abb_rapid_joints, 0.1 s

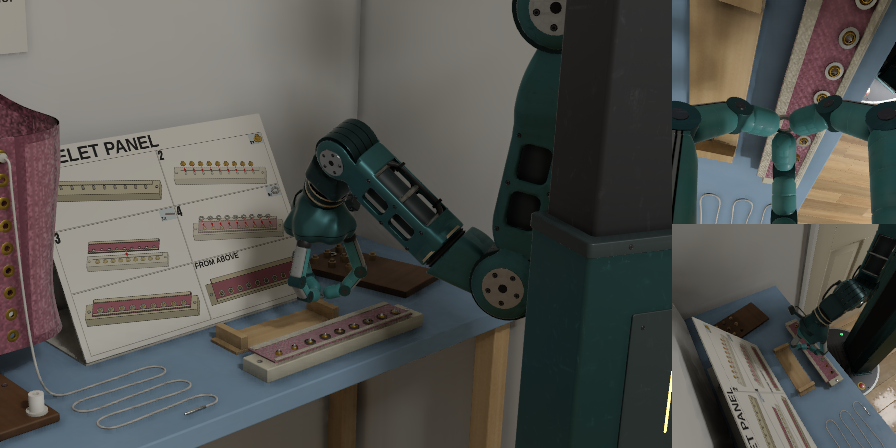R joints -45 1 128 -24 -95 -151, 338 195 817, 1 -1 -100, -99 -12 -1, 10, tips 0 -13 136, 12 7 137, -12 7 137. Torso joints 617. Base. Camera -1028 729 1391, 88 -36 -30, -37 -93 3
MoveAbsJ [-45.5,0.5,128.2,-24.4,-94.8,-151.2], vmax, fine, tool0;
g_MoveTo 10.0;
Set_thumb [0.0,-12.9,136.1];
Set_index [11.8,6.8,136.5];
Set_middle [-11.6,6.7,136.6];
Set_torso [616.9];
Set_base [0.0,0.0,0.0];

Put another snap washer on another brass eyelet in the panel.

MoveAbsJ [-54.7,-0.4,128.3,-23.9,-94.3,-150.3], vmax, fine, tool0;
g_MoveTo 0.0;
Set_thumb [0.0,-8.5,132.9];
Set_index [3.9,1.8,131.1];
Set_middle [-3.6,1.7,130.5];
Set_base [-0.2,-0.1,0.0];
